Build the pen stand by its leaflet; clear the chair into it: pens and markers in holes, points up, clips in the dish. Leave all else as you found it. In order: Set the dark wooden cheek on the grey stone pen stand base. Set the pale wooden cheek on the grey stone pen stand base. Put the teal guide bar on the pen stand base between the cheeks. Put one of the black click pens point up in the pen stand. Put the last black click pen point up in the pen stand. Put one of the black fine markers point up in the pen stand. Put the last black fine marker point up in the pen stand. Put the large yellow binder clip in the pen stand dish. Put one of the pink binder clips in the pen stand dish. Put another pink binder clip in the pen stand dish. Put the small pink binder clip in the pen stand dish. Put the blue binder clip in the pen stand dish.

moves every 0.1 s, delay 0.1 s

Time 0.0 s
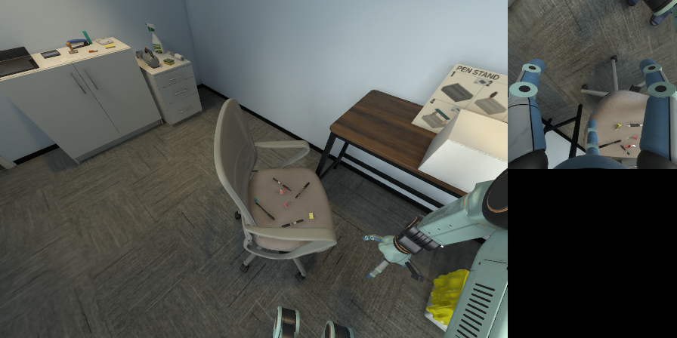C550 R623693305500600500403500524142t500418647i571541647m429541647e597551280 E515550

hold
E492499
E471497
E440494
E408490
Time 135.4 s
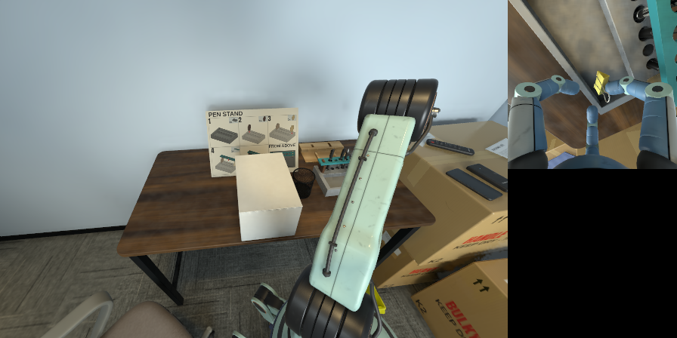C543 R617643394498599512579494561042t500471632i525515633m475514632e565537332 E442542

R499506500
R500504500
hold
hold
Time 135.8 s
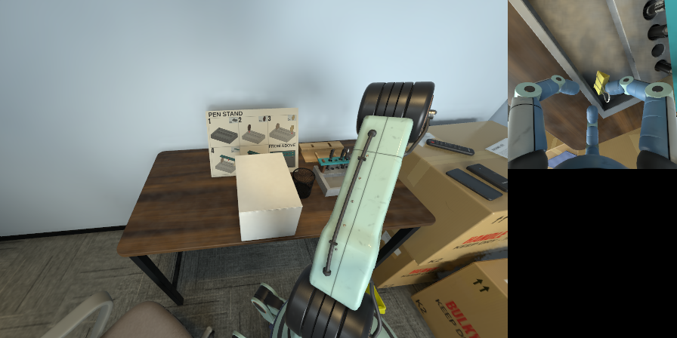C543 R617645394498599510579495561042t500471632i525515633m475514632e566539334 E442542

hold
Ri499499501
Ri502501501
Ri503501501
Ri503502501
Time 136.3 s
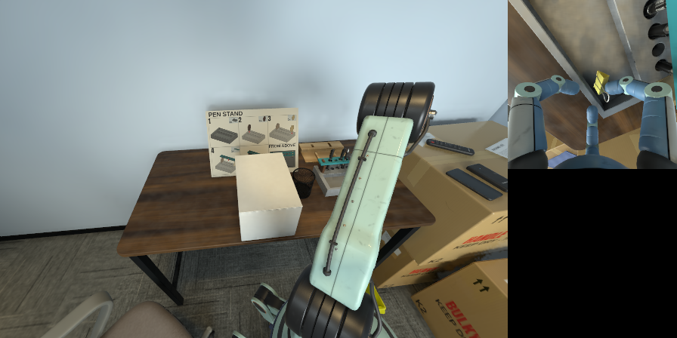C543 R617645394498599510579495561042t500471632i525515633m475514632e566539334 E442542

Ri502501501
Ri501501501
hold
Ri501501501
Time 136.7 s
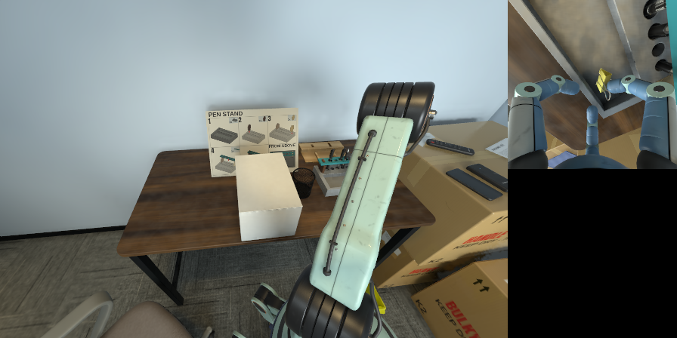C543 R617645394498599510579495561044t500471632i528516634m475514632e566539334 E442542

hold
hold
Ri501500501
hold
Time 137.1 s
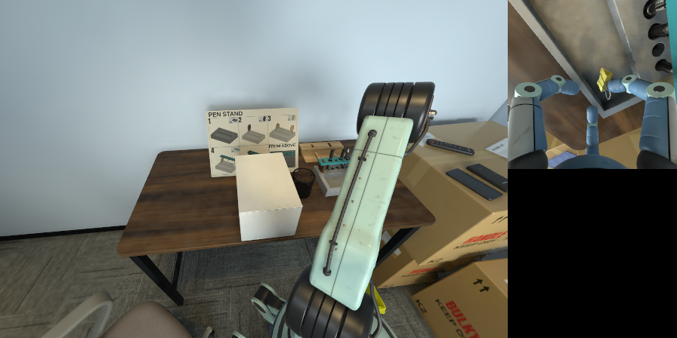C543 R617645394498599510579495561045t500471632i529517635m475514632e566539334 E442542

Ri501500501
hold
Ri501501501
hold
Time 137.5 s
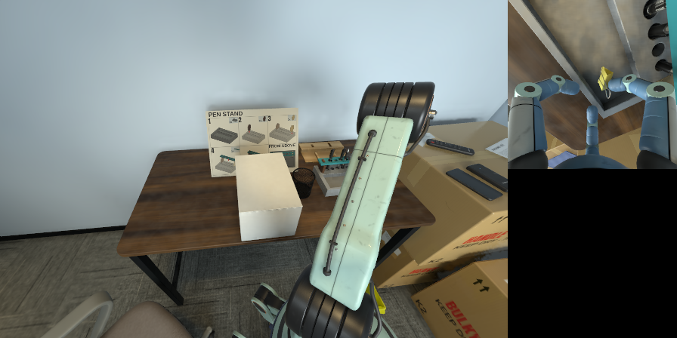C543 R617645394498599510579495561045t500471632i530517636m475514632e566539334 E442542

hold
Ri501501501
hold
hold
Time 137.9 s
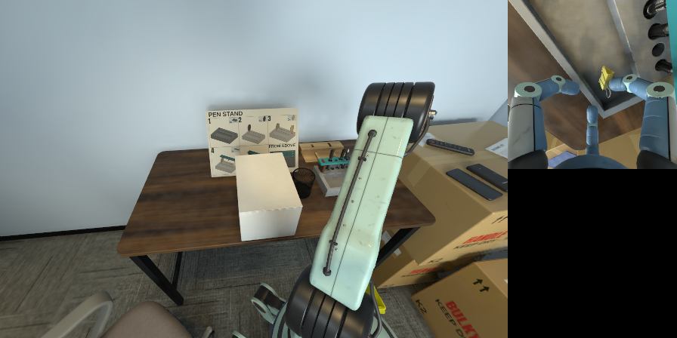C543 R617645394498599510579495561046t500471632i531518637m475514632e566539334 E442542

Ri501500501
hold
Ri501500501
Ri501501501
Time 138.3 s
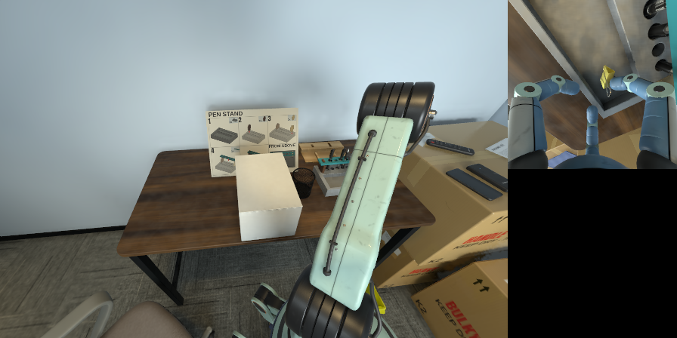C543 R617645394498599510579495561047t500471632i532518638m475514632e566539334 E442542

hold
Ri501501501
hold
Ri501500501
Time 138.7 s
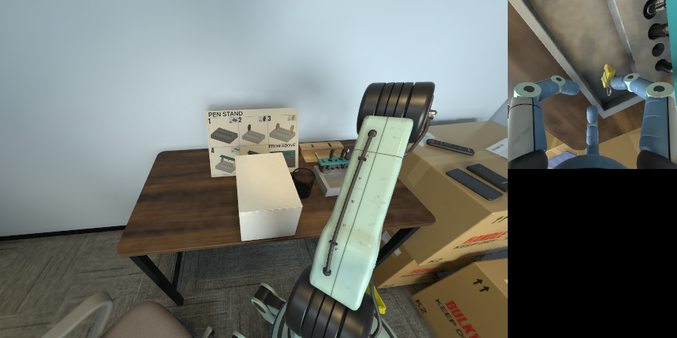C543 R617645394498599510579495561048t500471632i533519639m475514632e566539334 E442542

Ri501500501
Ri501501501
Ri501501501
Ri501501501
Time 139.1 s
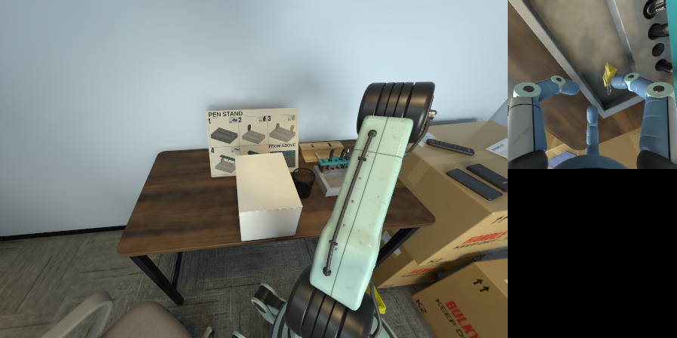C543 R617645394498599510579495561049t500471632i534520641m475514632e566539334 E442542

Ri501501501
Ri502501501
hold
hold
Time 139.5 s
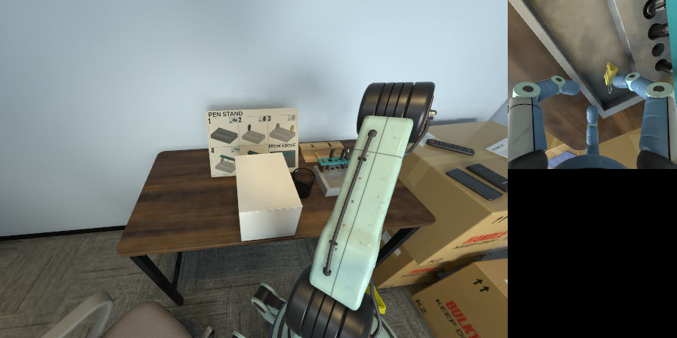C543 R617645394498599510579495561050t500471632i536521642m475514632e566539334 E442542

Ri501501501
hold
Ri501500501
Ri502500500
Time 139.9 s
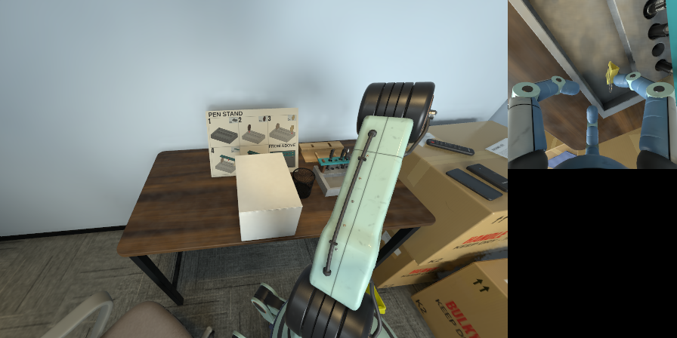C543 R617645394498599510579495561051t500471632i537522643m475514632e566539334 E442542

Ri502501500
Ri501501500
Ri501501501
hold
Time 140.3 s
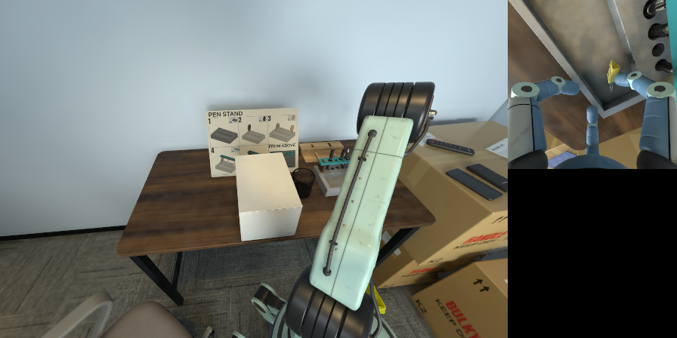C543 R617645394498599510579495561052t500471632i539522643m475514632e566539334 E442542

hold
Ri501500500
Ri501500500
hold
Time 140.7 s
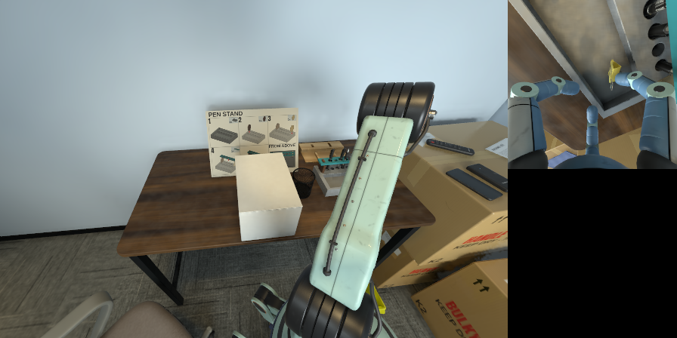C543 R617645394498599510579495561053t500471632i540523644m475514632e566539334 E442542

hold
hold
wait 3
Rt500494503i498499501m502499501
Rt500497503m497502502
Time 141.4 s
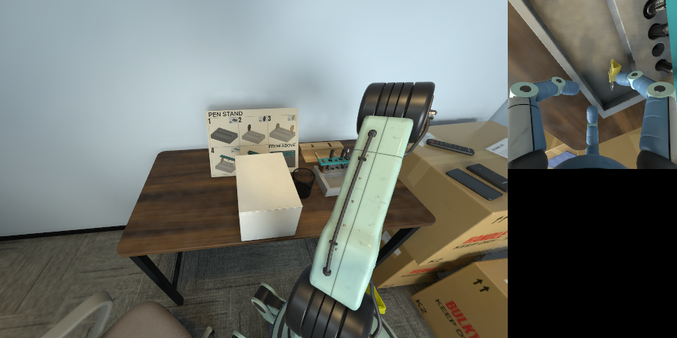C543 R617645394498599510579495561053t500471632i540523644m475514632e566539334 E442542

Rt500497502
Rt500498502i498499501
Rt500498502m496502501
Rt500498502i498499501m496502501
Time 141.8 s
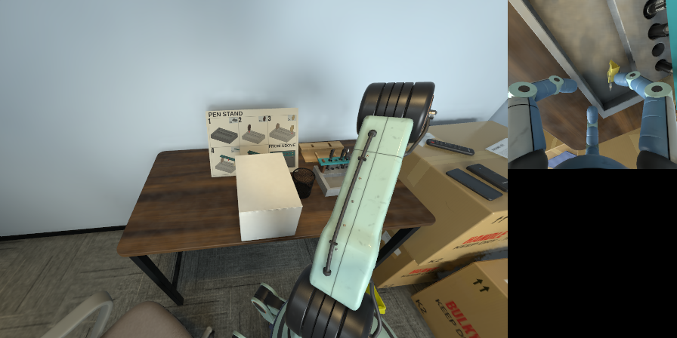C543 R617645394498599510579495561057t500467635i538522645m473516634e566539334 E442542

Rt500499502
Rt500499502i498499501m496502501
Rt500499502m496502501
Rt500498502
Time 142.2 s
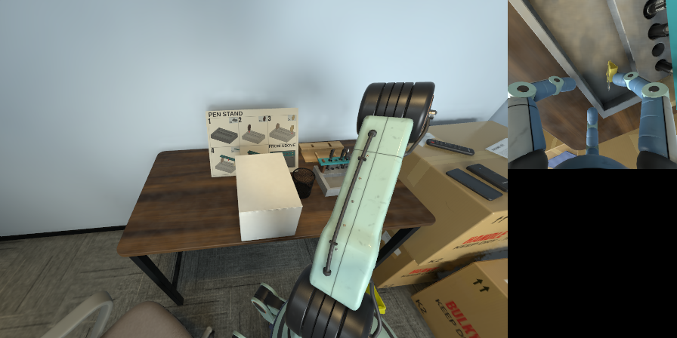C543 R617645394498599510579495561060t500465638i537521646m469518635e566539334 E442542

Rt500499501m497502501
Rm498501501
Rt500500501
Rt500496502m495503504
R500500497t500493504m495503504
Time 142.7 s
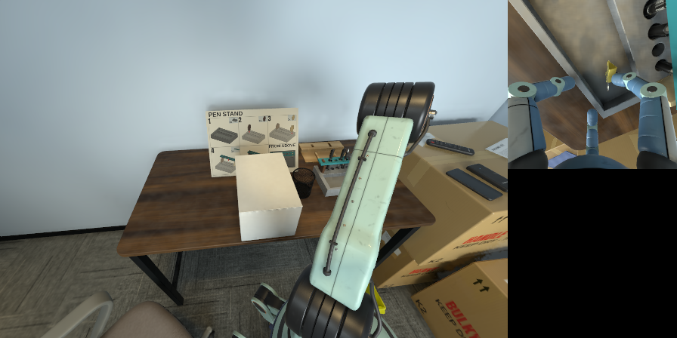C543 R617645394498599510579495561063t500463641i536520646m465520637e566539334 E442542

R500499493t500493503m495503503
R501498491t500493503m494503503
R501498490t500493503m494503503
R501499492t500493503m494503503
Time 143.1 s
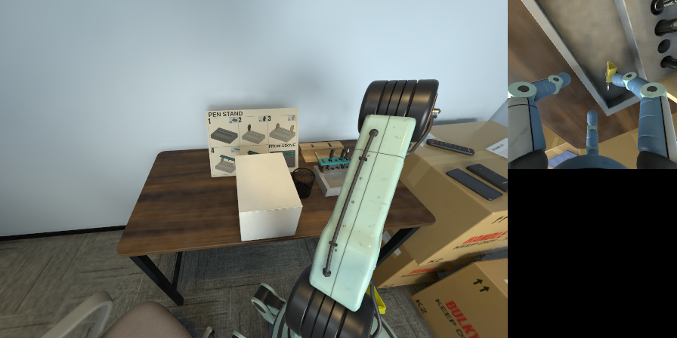C543 R617645391498599510579495561075t500454645i536520646m458524642e566537332 E442542

R501500494t500493502m494504502
R501500496t500492502m494504502
Rt500492502m494504502
Rt500492501m494503502
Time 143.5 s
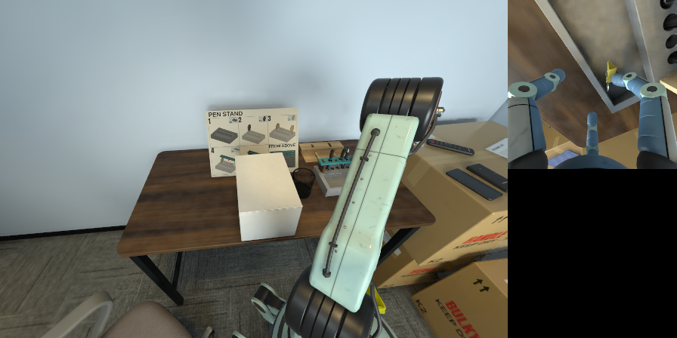C543 R617645389498599510579495561087t500445648i536520646m450529645e566536331 E442542

Rt500492501m494503501
Rt500492500m494504501
Rt500492500m494504501
Rt500492500m494504500
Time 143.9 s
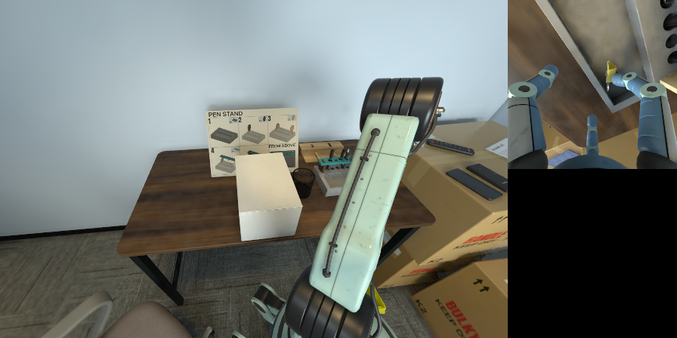C543 R617645389498599510579495561100t500434649i536520646m442533646e566536331 E442542

Rt500492500m494503500
Rt500492499m496502500
Rt500491498
Rt500491497
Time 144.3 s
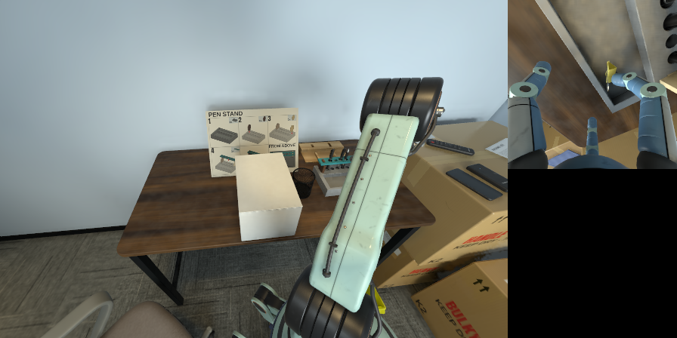C543 R617645389498599510579495561112t500424648i536520646m435537647e566536331 E442542

R500500501t500493498
R499501502t500497499
R499503504
R500503505t500501500
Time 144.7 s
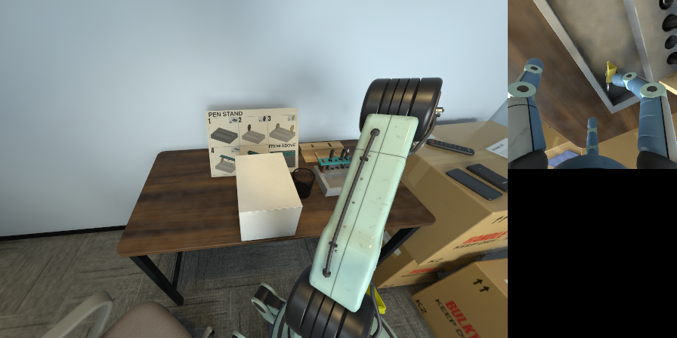C543 R617645389498599510579495561117t500416646i536520646m435537647e566536331 E442542

R500503504t500501500
R499503504
R499504504t500501500
R499504504
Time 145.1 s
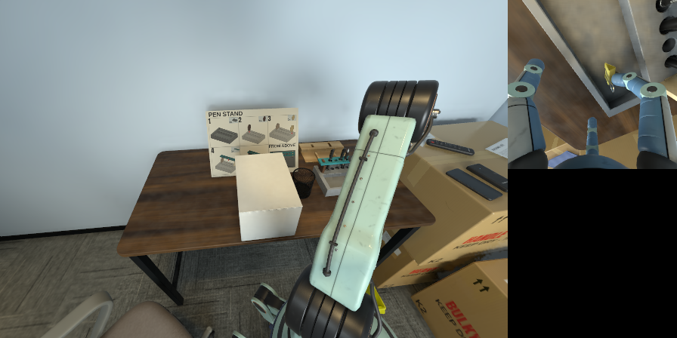C543 R617646391498599510579495561117t500417646i536520646m435537647e566538332 E442542

R499504504i500501501
R500504504
R500504503
R500503502
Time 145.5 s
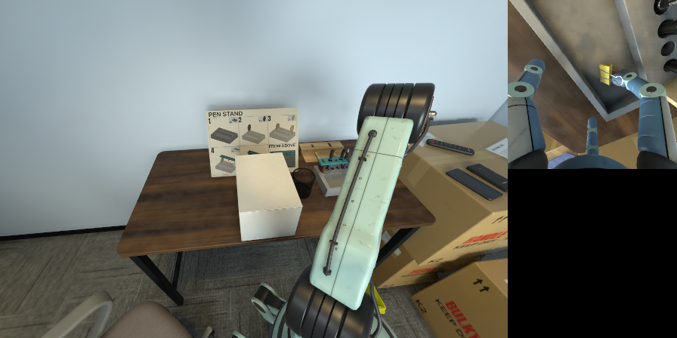C543 R617648393498599510579495561117t500418646i536521647m435537647e567540334 E442542

R500502501i500499499
R500501500
hold
hold
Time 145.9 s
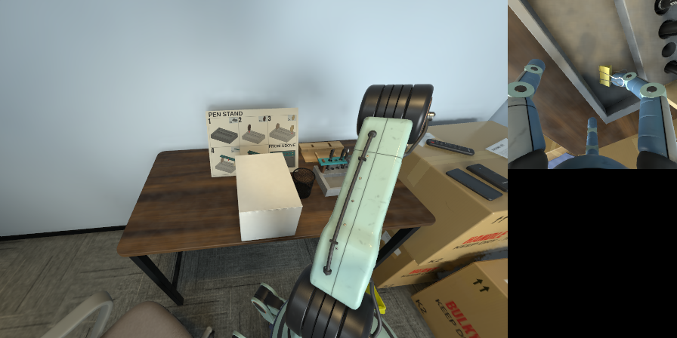C543 R617649393498599510579495561116t500418646i536521647m435537647e567540334 E442542

R500499502
R501499504
R502499505
R503498506
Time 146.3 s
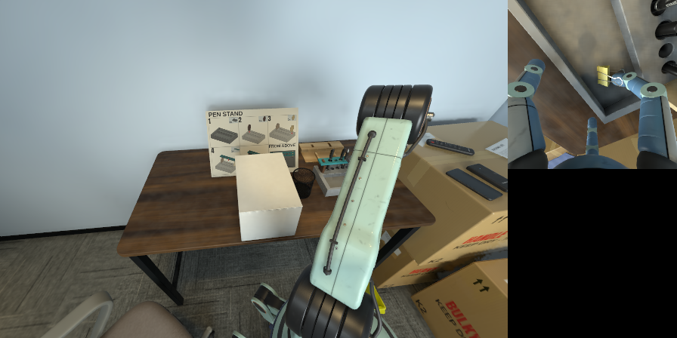C543 R617649394498599510579495561116t500418646i536520646m435537647e567540335 E442542

R504497505
R506496504
R507495503
R506494503
